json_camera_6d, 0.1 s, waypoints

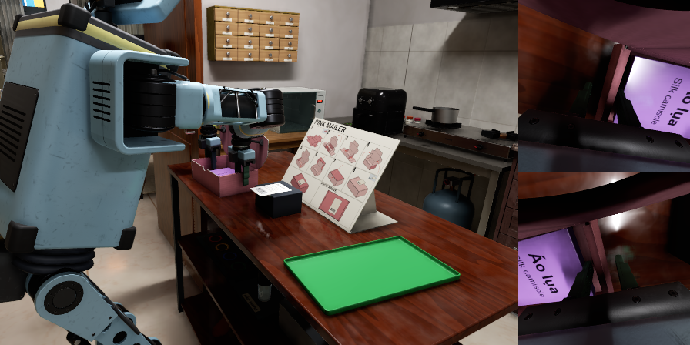R -61 27 1297, 1 94 35, 56 28 -78, 37. L -200 -35 1492, 2 94 34, 56 27 -79, 38. Base. Camera 481, 2 -95 -31
{"right": {"position": [-0.061, 0.027, 1.297], "rotation": [0.831, -0.200, 0.519, 0.556, 0.283, -0.782], "gripper": 0.037}, "left": {"position": [-0.200, -0.035, 1.492], "rotation": [0.831, -0.207, 0.517, 0.556, 0.268, -0.786], "gripper": 0.038}, "base": [0.000, 0.000, 0.000]}

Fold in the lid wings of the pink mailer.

{"right": {"position": [-0.059, -0.019, 1.286], "rotation": [0.823, -0.206, 0.529, 0.567, 0.280, -0.774], "gripper": 0.037}, "left": {"position": [-0.200, -0.084, 1.479], "rotation": [0.831, -0.209, 0.516, 0.556, 0.266, -0.788], "gripper": 0.038}, "base": [0.000, 0.000, 0.000]}
